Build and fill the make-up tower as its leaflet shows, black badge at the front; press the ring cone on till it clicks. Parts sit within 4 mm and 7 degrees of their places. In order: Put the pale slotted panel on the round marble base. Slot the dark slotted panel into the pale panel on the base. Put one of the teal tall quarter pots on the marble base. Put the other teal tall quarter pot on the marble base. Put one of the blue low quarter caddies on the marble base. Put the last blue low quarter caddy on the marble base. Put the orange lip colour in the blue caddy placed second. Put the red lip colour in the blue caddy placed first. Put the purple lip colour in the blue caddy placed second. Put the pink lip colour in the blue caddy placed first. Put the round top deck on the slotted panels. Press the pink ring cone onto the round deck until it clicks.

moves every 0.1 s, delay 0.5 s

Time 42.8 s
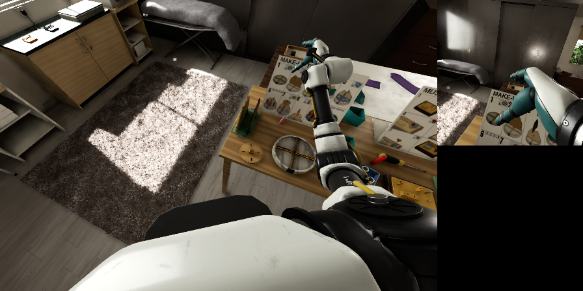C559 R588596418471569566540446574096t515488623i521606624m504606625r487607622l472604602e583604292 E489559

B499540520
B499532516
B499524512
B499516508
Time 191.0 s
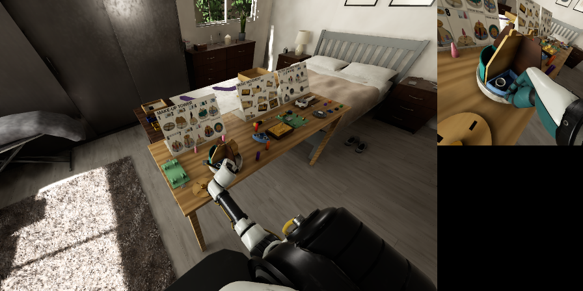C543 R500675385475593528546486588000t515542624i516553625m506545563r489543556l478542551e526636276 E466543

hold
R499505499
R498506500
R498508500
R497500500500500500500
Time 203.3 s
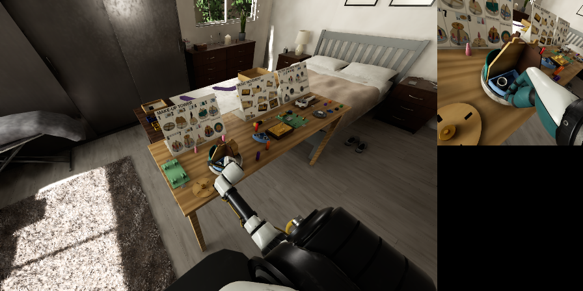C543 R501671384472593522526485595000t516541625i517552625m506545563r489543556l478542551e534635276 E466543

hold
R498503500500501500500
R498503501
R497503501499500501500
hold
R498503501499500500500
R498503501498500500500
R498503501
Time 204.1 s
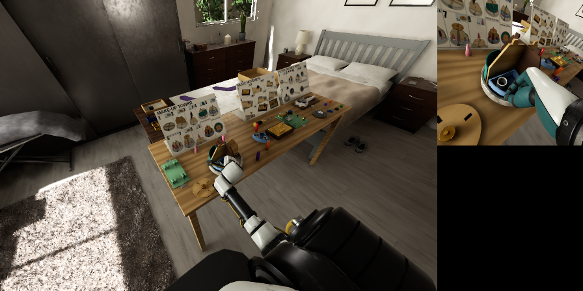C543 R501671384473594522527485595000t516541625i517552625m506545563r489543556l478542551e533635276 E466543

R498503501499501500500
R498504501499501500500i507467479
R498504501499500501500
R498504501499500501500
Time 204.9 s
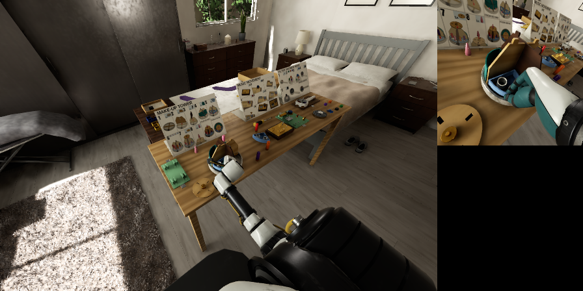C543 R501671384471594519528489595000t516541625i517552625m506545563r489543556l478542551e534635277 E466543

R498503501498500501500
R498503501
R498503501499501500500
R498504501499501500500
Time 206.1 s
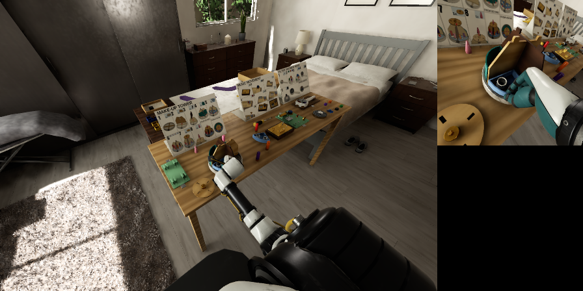C543 R501672384469594514529495596000t516541625i517552625m506545563r489543556l478542551e534634280 E466543

R498504501498501500500
R498503501
R498503501499500501500
R497503501499500501500
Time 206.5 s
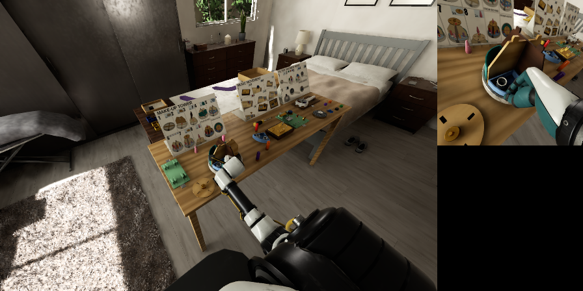C543 R500672385468594512528497596000t516541625i517552625m506545563r489543556l478542551e534634280 E466543

hold
R497503501499500500500
R498504501498500500500
hold
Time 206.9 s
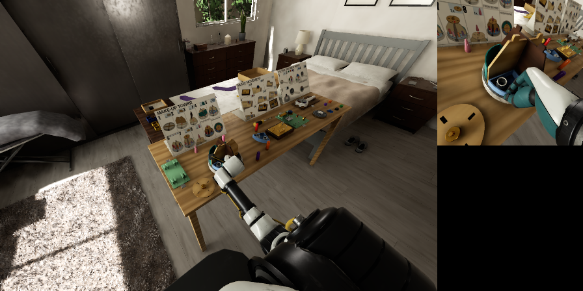C543 R500672385467594511529499596000t516541625i517552625m506545563r489543556l478542551e534634281 E466543

R498503501499500501500
R498503501499500501500t506535481
R498503501
R498504501499500500500
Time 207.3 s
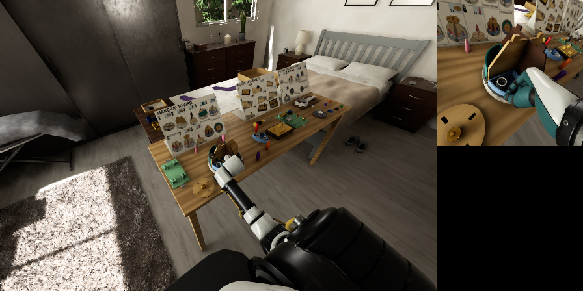C543 R500672385466594508529502596000t516541625i517552625m506545563r489543556l478542551e533634282 E466543

R498506501
R498506501
R498507501
R498507500
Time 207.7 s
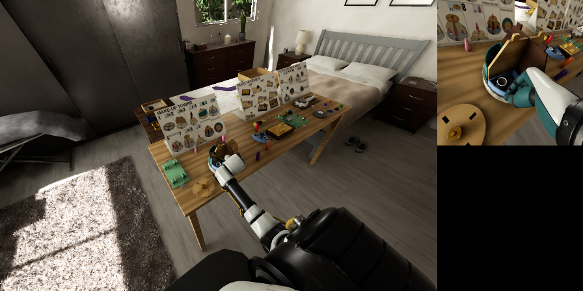C543 R500673385465593507529504596000t516541625i517552625m506545563r489543556l478542551e534633283 E466543

R497500499
hold
hold
hold
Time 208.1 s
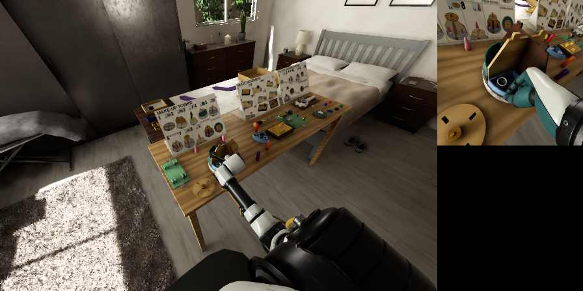C543 R500673385465593507529504596000t516541625i517552625m506545563r489543556l478542551e534633283 E466543

hold
hold
hold
R499503499
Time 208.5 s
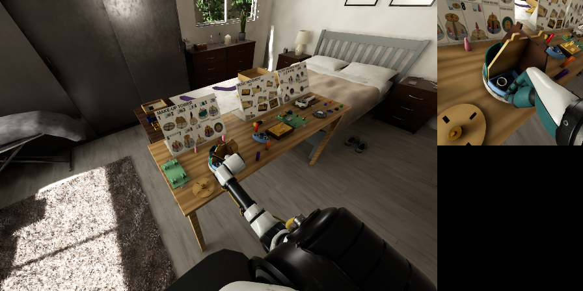C543 R500673385465593506529504596000t516541625i517552625m506545563r489543556l478542551e533633283 E466543

R499504499
R500504499500499500500
R500505500500498500500
hold
R498505501
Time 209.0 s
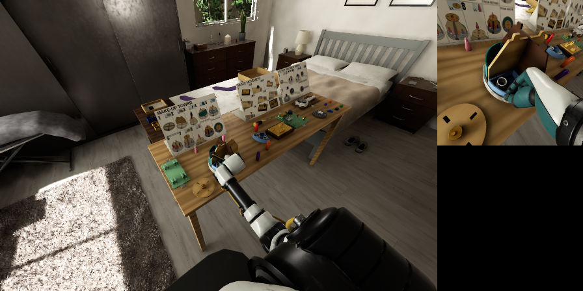C543 R500673385465593506529504596000t516541625i517552625m506545563r489543556l478542551e534633283 E466543

R497505501500501499500
R495505501500502499500
R494505501500503500500
R494504500
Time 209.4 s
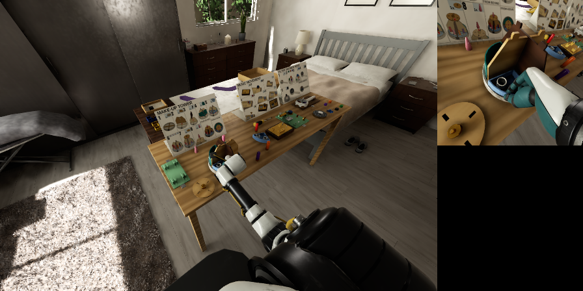C543 R501673385465593506528504596000t516541625i517552625m506545563r489543556l478542551e535633283 E466543

R495504501500502500500
hold
R498505502500500499500
R499505502500498499500
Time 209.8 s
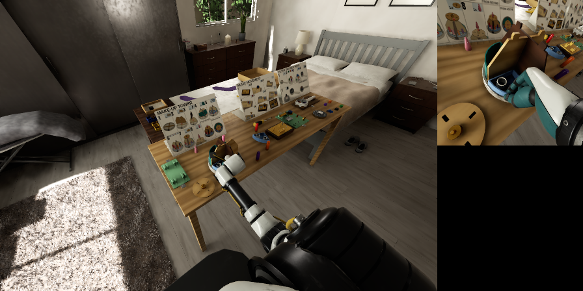C543 R500673385465593507530504595000t516541625i517552625m506545563r489543556l478542551e533633283 E466543

R500504501
hold
R498504499
R498504499
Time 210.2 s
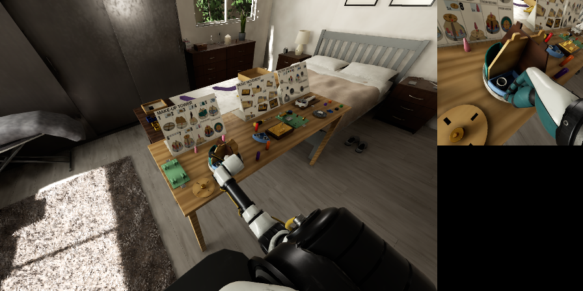C543 R500673385465593508531504595000t516541625i517552625m506545563r489543556l478542551e532634283 E466543

hold
hold
R498504500499499500500
hold
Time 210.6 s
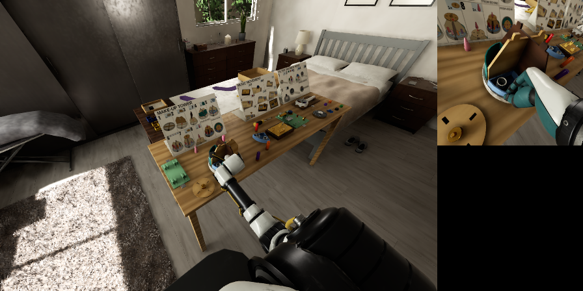C543 R500673385465594507530504595000t516541624i517552625m506545563r489543556l478542551e533633283 E466543

R498505501
R498507500
R498508500
R497500500
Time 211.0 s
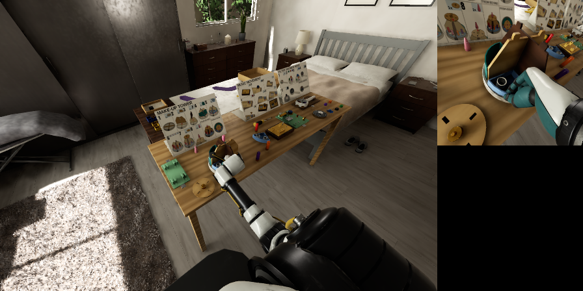C543 R500673385465594507530504595000t516541624i517552625m506545563r489543556l478542551e534633283 E466543

R497500499
hold
hold
hold
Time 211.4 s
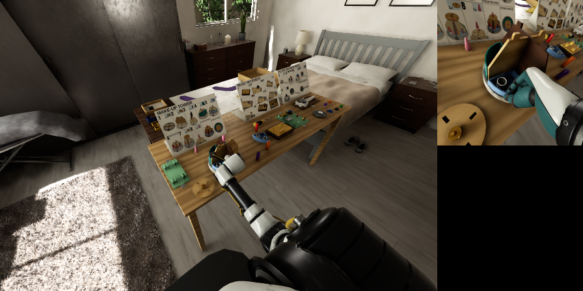C543 R500673385465593506529504596000t516541624i517552625m506545563r489543556l478542551e534633283 E466543

R498502501
R498501501
R499498502501499500500
R499496502
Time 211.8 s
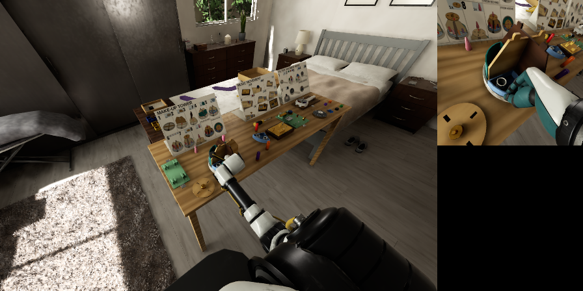C543 R500673384465594506529505596000t516541624i517552625m506545563r489543556l478542551e534633283 E466543

hold
hold
hold
hold
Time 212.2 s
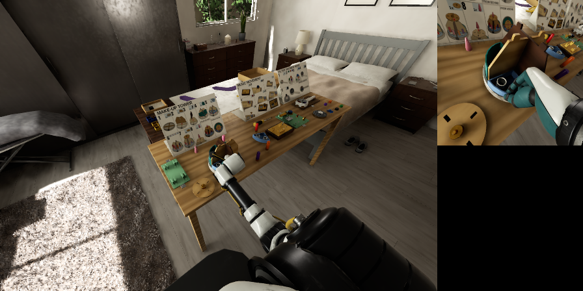C543 R500671385465593506529504596000t516541624i517552625m506545563r489543556l478542551e534633283 E466543

Ri507467480
hold
hold
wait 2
R498504500501501499500
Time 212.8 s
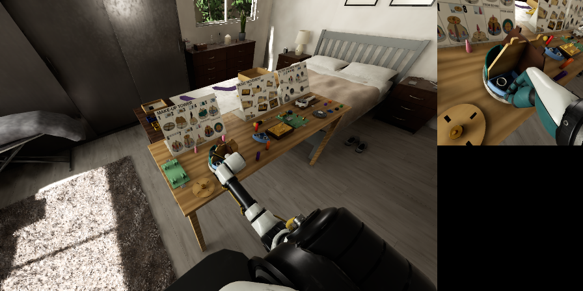C543 R500671385465593506528504596000t516541624i517553625m506545563r489543556l478542551e535633283 E466543

R498505500
R497505500501501499500
R498504501501501499500
R498504501501501500500
R498504500501501500500
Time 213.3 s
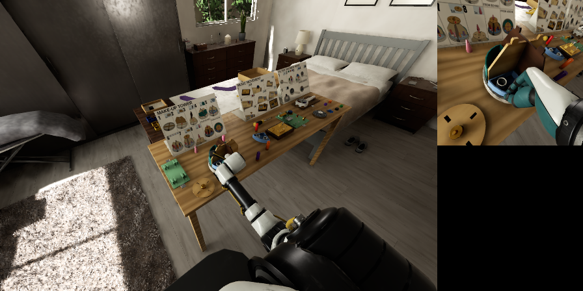C543 R500671385465594507529504596000t516542624i516553625m506545563r489543556l478542551e534633283 E466543

R498505500501501499500
R498504500502501499500
R497504501
R497505500501501500500
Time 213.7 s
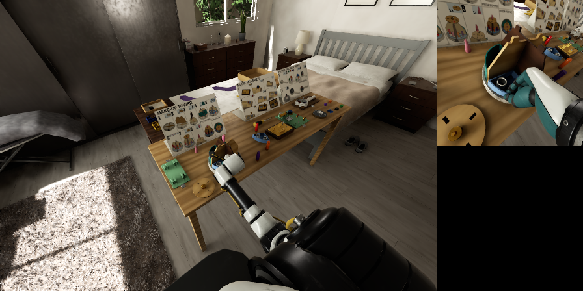C543 R500671385466594509530502595000t516542624i516553625m506545563r489543556l478542551e534633282 E466543

hold
R499506500501501499500
R498506501
R498507501
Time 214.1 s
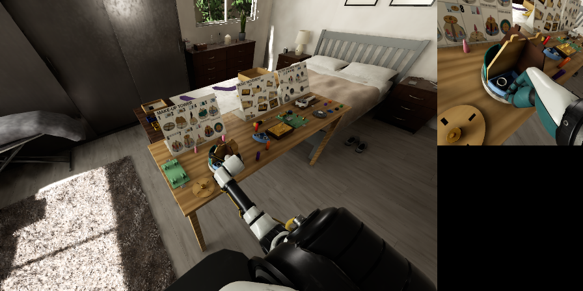C543 R500672385467594511531501595000t516542624i516553625m506545563r489543556l478542551e533634281 E466543

R498507501
R498507500
R498507500
R498507500
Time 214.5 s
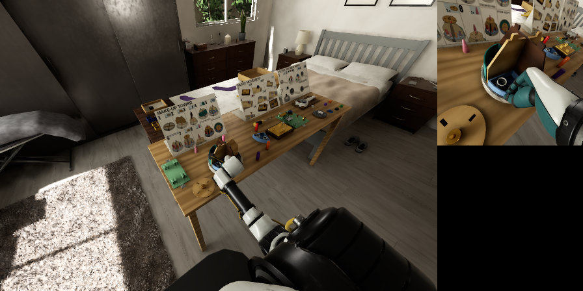C543 R500673385467594512533499595000t516542624i516553625m506545563r489543556l478542551e532634281 E466543

R498507500
R498506500
R498506500
R497499500
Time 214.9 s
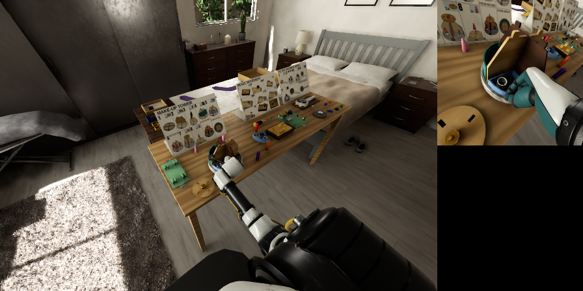C543 R500674385467594512533499595000t516542624i516553625m506545563r489543556l478542551e532634281 E466543

hold
R497501500
hold
R498502500
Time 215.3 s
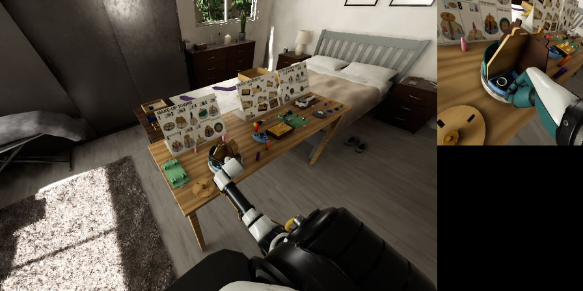C543 R501675385467594512533499595000t516542624i516553625m506545563r489543556l478542551e532634281 E466543

hold
hold
R498503500
Rt503520492i504480491
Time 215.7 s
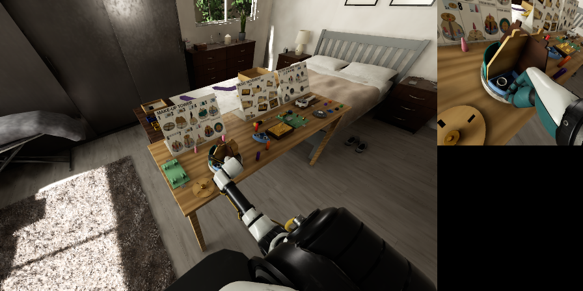C543 R500675385467594512533499595000t516542624i516553625m506545563r489543556l478542551e532634280 E466543

Rt500502499i500498499
Rt500498500i500502500
Rt500496500i499504500
Rt500491500i499507500m500500502r500499502l500499501
Ri499507500r500500504l500498504
Ri500505500m500499507r500499504l501497504
Rt500498500i500501500m500499504r500498506l501499505
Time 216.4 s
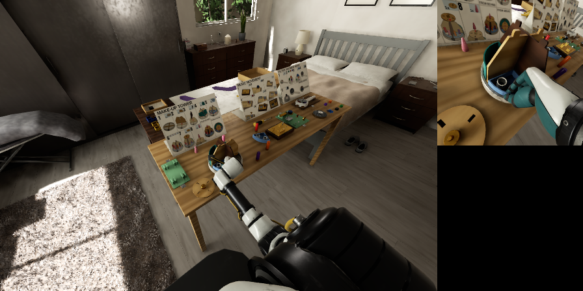C543 R500675385467594512533499595000t515541624i516555626m506545563r489543556l478542551e532634281 E466543

Rm500500503r500498505
Rm500499504r500499505l501500502
Rr500500502l500500502
Rr500500502
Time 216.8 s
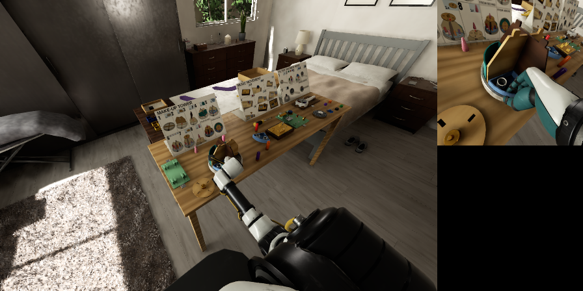C543 R500675385467594512533499595005t515533624i515562626m506545565r490542559l478540553e532634281 E466543

Rm500500502l500500502
R499498500m500501502
R500488499
R504479498500501500500t500498500i500503500
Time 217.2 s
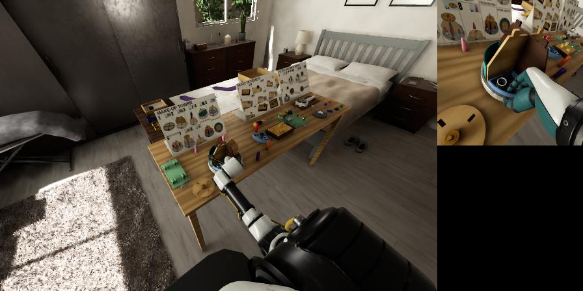C543 R500675385467594512533499595005t515532624i516562626m507543572r490540565l479539557e532634281 E466543

R509475495
R514475492500501500500t500498500
R519473491501502499500
R522474493501503499500
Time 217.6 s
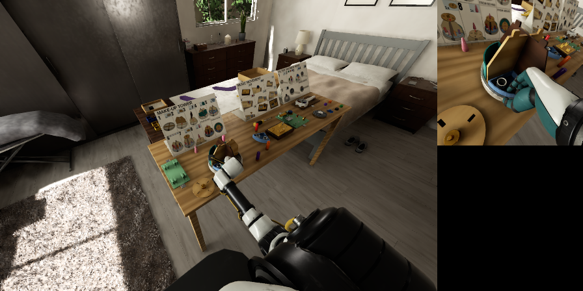C543 R501673385467594512533499595005t515532624i516562626m507543574r490540566l478539559e533634281 E466543

R525476501501503500500
R527482512501503500500
R525492523500502499500
R520501527500502499500
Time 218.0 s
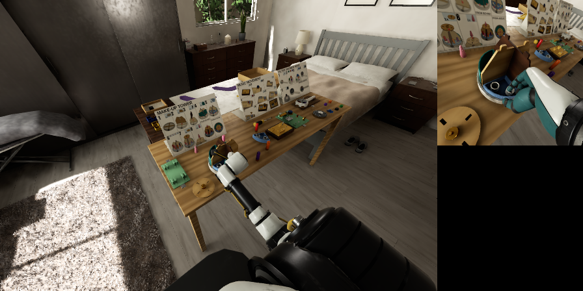C543 R507662382467594513534499594009t515530625i516564626m507544574r490540566l478539559e543632281 E466543

R516504525501502499500
R511504518501502499500
R504503510
hold
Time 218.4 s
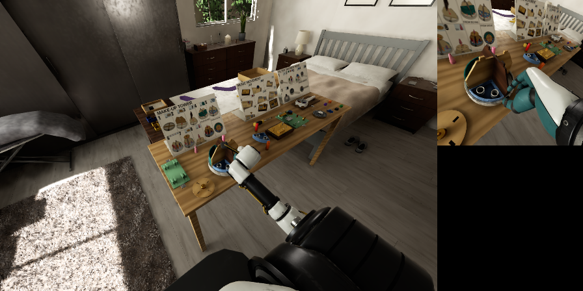C543 R520651385468594515539498592009t515530625i516564626m507544574r490540566l478539559e559623287 E466543

hold
hold
hold
hold
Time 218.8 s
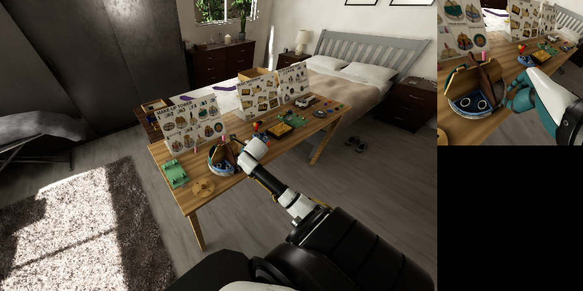C543 R526651392469594516541498591009t515530625i516564626m507544574r490540566l478539559e563619291 E466543

hold
hold
hold
hold
